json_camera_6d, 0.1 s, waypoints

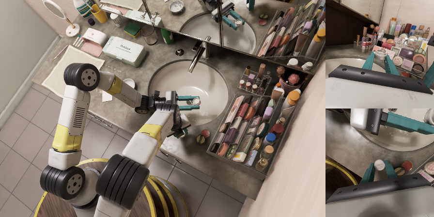R 85 112 1120, 25 36 90, 89 -45 -7, 33. L 156 -26 1126, 97 -3 -26, -6 93 -36, 33. Camera 1937, -25 -36 -90
{"right": {"position": [0.085, 0.112, 1.120], "rotation": [-0.381, -0.817, 0.433, 0.889, -0.453, -0.072], "gripper": 0.033}, "left": {"position": [0.156, -0.026, 1.126], "rotation": [-0.249, -0.359, -0.899, -0.064, 0.933, -0.355], "gripper": 0.033}}

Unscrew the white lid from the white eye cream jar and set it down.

{"right": {"position": [0.082, 0.122, 1.126], "rotation": [-0.343, -0.835, 0.430, 0.904, -0.417, -0.089], "gripper": 0.023}, "left": {"position": [0.156, -0.027, 1.126], "rotation": [-0.249, -0.357, -0.900, -0.062, 0.934, -0.353], "gripper": 0.000}}
